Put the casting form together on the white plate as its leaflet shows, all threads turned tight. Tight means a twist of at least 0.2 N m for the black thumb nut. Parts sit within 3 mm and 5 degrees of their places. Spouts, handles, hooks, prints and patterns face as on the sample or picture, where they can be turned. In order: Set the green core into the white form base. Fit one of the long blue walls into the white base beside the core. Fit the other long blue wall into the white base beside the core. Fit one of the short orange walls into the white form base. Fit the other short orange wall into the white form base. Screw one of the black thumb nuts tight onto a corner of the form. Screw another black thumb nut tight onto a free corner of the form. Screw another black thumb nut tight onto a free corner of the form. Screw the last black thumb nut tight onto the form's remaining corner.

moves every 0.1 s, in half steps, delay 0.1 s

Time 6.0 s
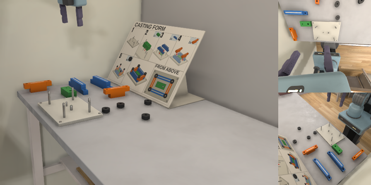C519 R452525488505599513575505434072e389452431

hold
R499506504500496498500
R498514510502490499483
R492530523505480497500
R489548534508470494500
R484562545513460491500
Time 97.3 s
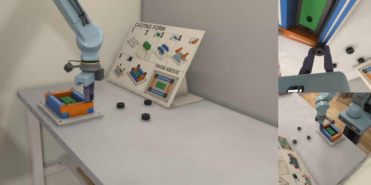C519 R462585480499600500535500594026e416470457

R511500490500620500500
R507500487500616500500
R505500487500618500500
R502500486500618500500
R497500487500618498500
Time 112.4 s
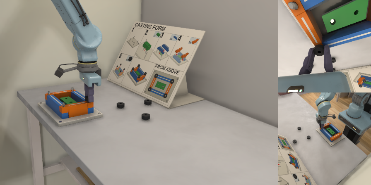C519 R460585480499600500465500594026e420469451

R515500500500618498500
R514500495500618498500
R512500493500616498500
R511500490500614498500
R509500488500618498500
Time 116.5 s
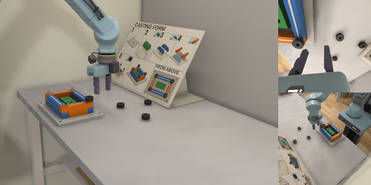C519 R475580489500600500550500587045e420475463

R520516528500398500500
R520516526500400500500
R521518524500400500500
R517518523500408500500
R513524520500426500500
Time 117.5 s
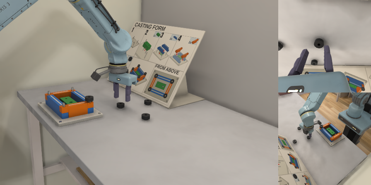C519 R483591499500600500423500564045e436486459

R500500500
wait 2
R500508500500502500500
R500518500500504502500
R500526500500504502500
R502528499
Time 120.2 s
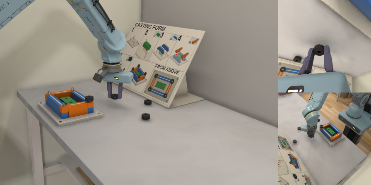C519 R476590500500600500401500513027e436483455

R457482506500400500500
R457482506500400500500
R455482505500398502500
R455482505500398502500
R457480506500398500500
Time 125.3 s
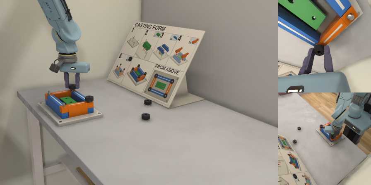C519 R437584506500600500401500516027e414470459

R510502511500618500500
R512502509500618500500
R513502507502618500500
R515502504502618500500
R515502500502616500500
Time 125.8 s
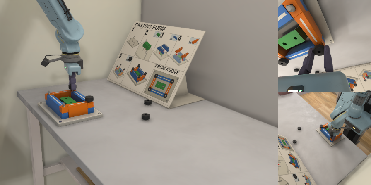C519 R439584508500600500473500596027e406471467

R515502498502618500500
R514502495502618500500e480508520
R512502493502618500500
R511502490502616500500
R507500487502616499500
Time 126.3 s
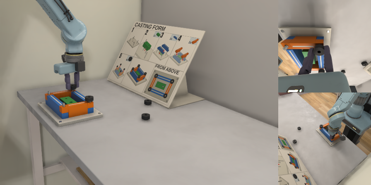C519 R443584507499600500575501566027e399473474

R505500487502618499500
R502500486502616499500
R499500487500606498500
R498500491500582498500
R499500496502554499500
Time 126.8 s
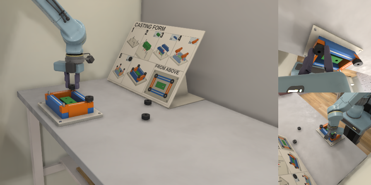C519 R444585504499600500594501465027e390477481

R500500498500526498500
hold
hold
R502500500500498498510
R502500500500498498509
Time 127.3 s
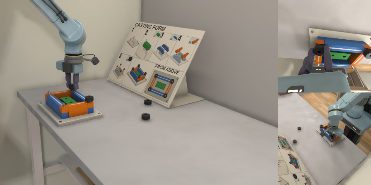C519 R443585503499600500582500442027e387478483

hold
hold
R500500500500496500500
R504500501500476500500
R507500504500452500500
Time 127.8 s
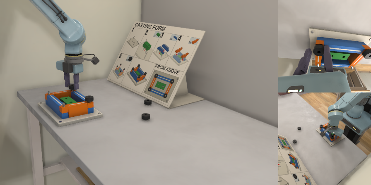C519 R443585503500600500583500444036e387478483

R508500508500422500500
R505500514500396500500
R500500516500386500500
R496500517500382500500
R494500515498384500500
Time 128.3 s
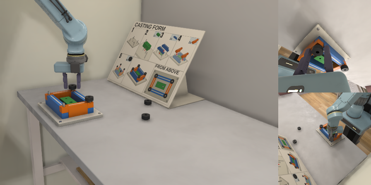C519 R445585506500600501598500519036e395475477

R490500514498382500500
R487500511500384500500
R484500506500384500500
R483500504500384500500
R481500501500382500500
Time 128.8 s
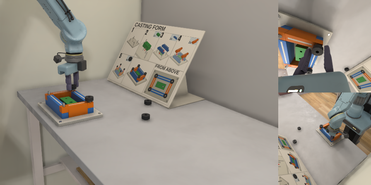C519 R442584509500600500525500597036e403472471

R485500496500384500500
R486500492500384500500
R487500488500384500500
R489500487500382500500
R493500486500384500500
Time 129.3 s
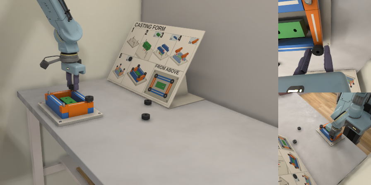C519 R437584508499600500424499564036e410470463

R496500483500384500500
R499500481500382498500
R503500482500382498500
R506502485500384500500
R512502487500386500500
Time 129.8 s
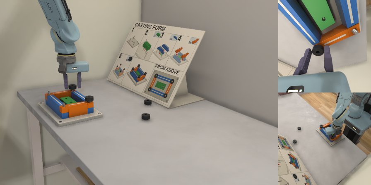C519 R437584503500600500408500460036e419470455

R513500489500386500500
R515500491500390500500
R516500496500390500500
R517500498500392500500
R516500502500392500500
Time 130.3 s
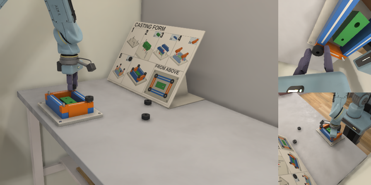C519 R440584501500600500491500400036e429473446

R515502506500394502500
R511502507500402502500e550534476
R506500510500420500500e542530480
R502500509500446500500
R498500508500472500500
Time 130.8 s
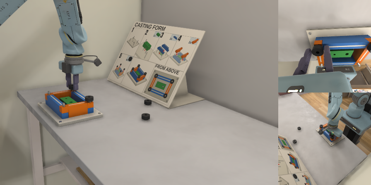C519 R444584502500600500575501433036e440480440

R500500502500492500464
R500500500
hold
hold
hold
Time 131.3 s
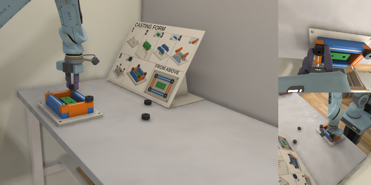C519 R443584503500600500583500444028e441481440

hold
R500500498500510500500
R499500496500534500500
R495500495500560500500e474480514
R493500494500584500500e459472522
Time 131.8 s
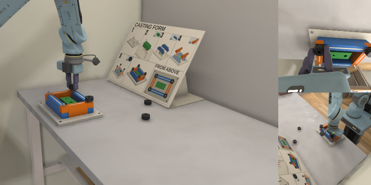C519 R443584503500600500571501430027e438479442

R491500494500600500500
R489500495500606500500
R488500499500608500500
R487500501500610500500
R489500503500610500500
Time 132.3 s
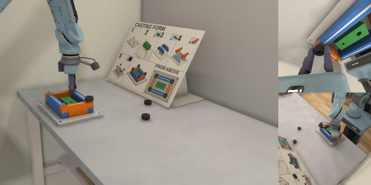C519 R440584502500600500494500400027e430474447

R490500508500612500500
R491500510500612500500
R493500511500616500500
R495500513500616500500
R498500514500618500500
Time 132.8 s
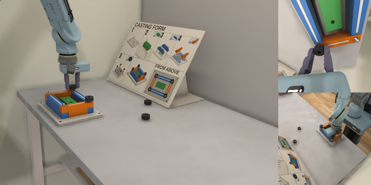C519 R437584504500600500409500457027e420471454

R502500515500618500500
R505500514500618500500
R507500512500616500500
R510500511500616500500
R512500509500618500500
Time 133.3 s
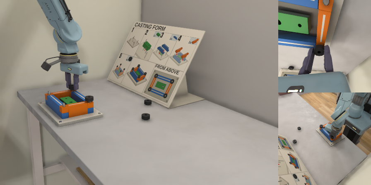C519 R438585507500600500422500563027e411470463

R515500506500616500500
R516500502502616500500
R515500500502618500500
R515500498502618500500
R514500493500616500500
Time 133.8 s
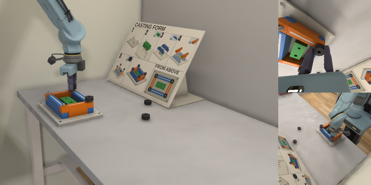C519 R441585508500600500524500597027e403472470

R513500491500616500500
R509500490502616500500
R507500487502618500500
R503500486500618500500
R502500486500616500500
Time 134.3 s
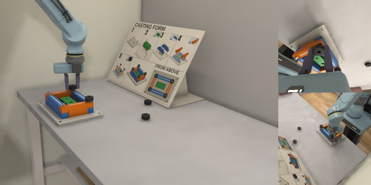C519 R444585506499600500598501521027e395475477

R499500489500600498500
R498500491500574498500
R499500496500544498500
hold
hold
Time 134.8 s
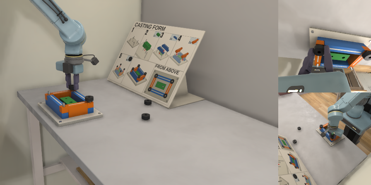C519 R443585503499600500583500444027e387478483

R502498500500500498510
R502498500500500498509
R500500500
R498502500500498500500
hold
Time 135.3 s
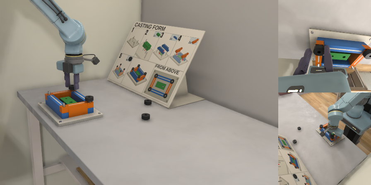C519 R443585503500600500582500442036e387478483

R502502500500480500500
R508502502500456500500
R509500506500426500500
R505498512500400500500
R502500515498388500500
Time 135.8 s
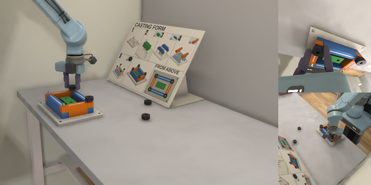C519 R445585504500600501596500473036e391477481

R498500516498384500500
R494500517500384500500
R490500514500382500500
R487500511500384500500
R485500509500382500500
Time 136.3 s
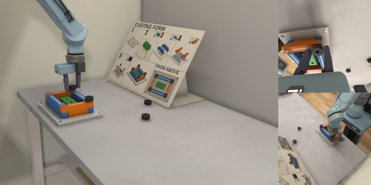C519 R443585508500600500568500573036e400474474

R484500504498384500500
R483500502498384500500
R482500497500382500500
R483500494500382500500
R486500490500384500500
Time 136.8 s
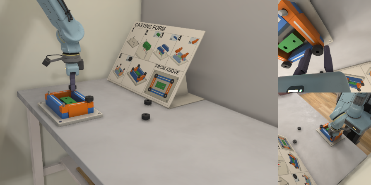C519 R439585509500600500463500593036e407471467

R489500487500384500500
R492500483500382500500
R494500484500384500500
R498500483500384500500
R503500482500386500500
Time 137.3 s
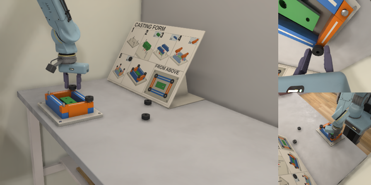C519 R436585506500600500400500507036e415470458

R506500483500384500500
R510500486500386500500
R513500489500386500500
R515502491500390500500
R516502496500392500500
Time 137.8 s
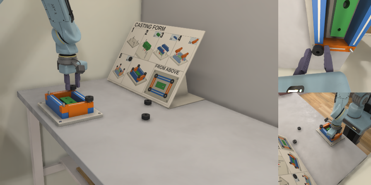C519 R438584502500600500448500414036e425472450

R517500498500392500500
R516500502500394500500
R515500504500394500500
R513502507500398502500e551534472
R506500510500418502500e545532477
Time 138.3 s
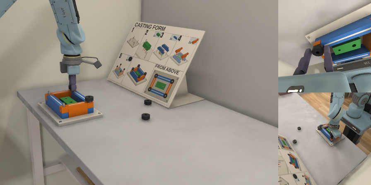C519 R443584501500600500548500412036e435476443

R502500509500438500500e527520491
R499500506500468500500
R500500502500490500464
hold
R500500500
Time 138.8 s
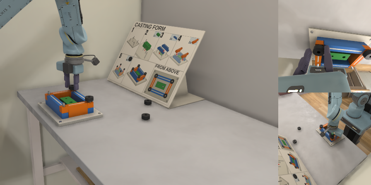C519 R444584503500600500583500444035e442481440

hold
hold
hold
R500500500500506500500
R499500498500528500500
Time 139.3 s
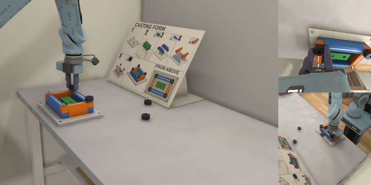C519 R443584503500600500582500443027e442481440

R497500495500554500500e479486509
R493500494500580500500e462474521
R491500494500600500500e457472524
R489500495500606500500
R488500497500606500500
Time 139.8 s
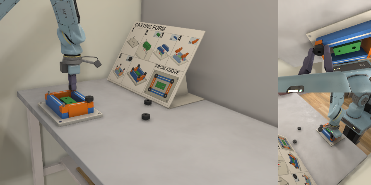C519 R442584502500600500537500407027e435476444

R487500501500610500500
R489500503500610500500
R490500506500612500500
R492500508500614500500
R493500511500612500500
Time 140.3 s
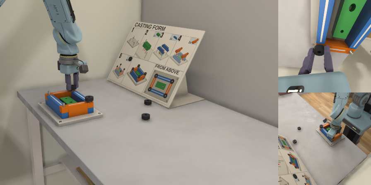C519 R438585503500600500439500421026e425472451

R495500511500614500500
R498500514500618500500
R501500513500616500500
R505500514500618500500
R507500512500618500500
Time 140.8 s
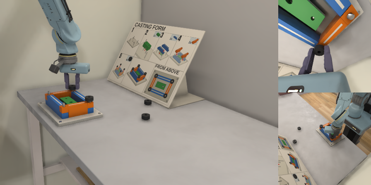C519 R437585506500600500402500518026e415470459

R510500511500618500500
R512500509500620500500
R513500505500618500500
R514500503500618500500
R515500500500614500500
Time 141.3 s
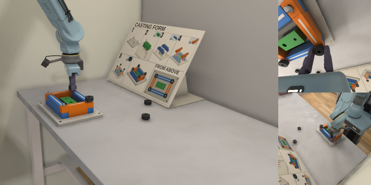C519 R440585508500600500486500599026e406472468

R515500498502616500500
R514500495502616500500
R512500493502618500500
R509500490502616500500
R507500487502616500500
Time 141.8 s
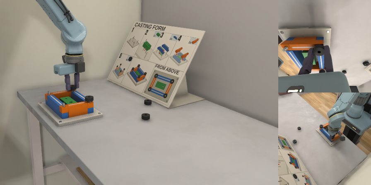C519 R443585507500600500576500565027e399474474

R505500487500618500500
R502500486500618500500
R499500489500606500500
R498500491500578500500
R499500496500550498500
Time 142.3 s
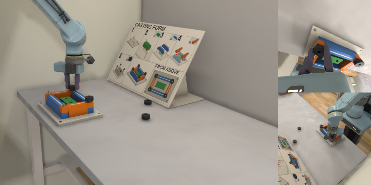C519 R443585504499600500593500464027e390477481

R500500498500522498500
hold
hold
R502500500500500498510
R502500500500498498509
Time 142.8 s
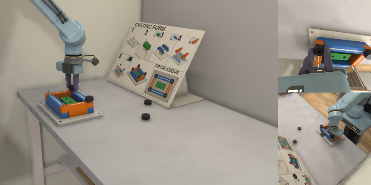C519 R443585503499600500582500443027e388478483

hold
R500500500500498500500
R500500500500496500500
R504500501500476500500
R508500502500448500500
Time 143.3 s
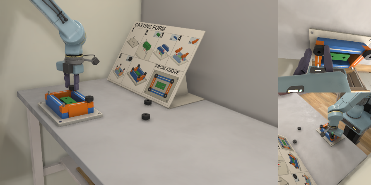C519 R444585503500600500583500444036e388478483

R508500508500416500500
R504500516500394500500
R500500516500384500500
R496500515498384500500
R492500516498382500500
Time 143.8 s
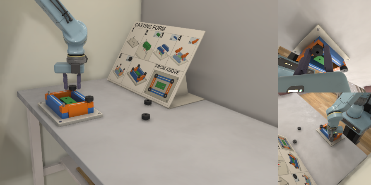C519 R445585506500600501598500521036e396475477

R488500513500384500500
R487500509500384500500
R484500506500384500500
R483502504500382500500
R484500500500380500500
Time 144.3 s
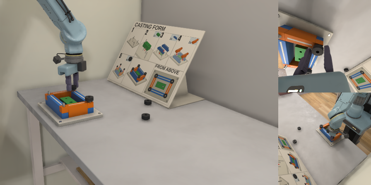C519 R441585509500600500524500597036e404473471

R485500496498384500500
R483500494498384500500
R486500490500384500500
R489500485500382500500
R494500484500384500500
